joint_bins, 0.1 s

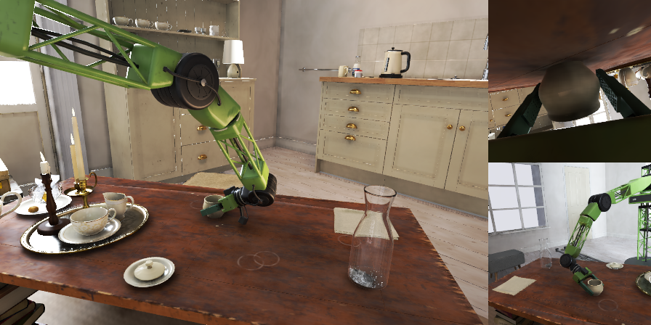R joints -2 100 45 64 72 37, 987 240 451, -19 85 -50, -97 -22 0, 92. Torso joints 707. Base. Camera 298 -600 944, 68 67 -28, 70 -71 2

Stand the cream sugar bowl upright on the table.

128 128 128 128 128 128 253 128 128 128 128
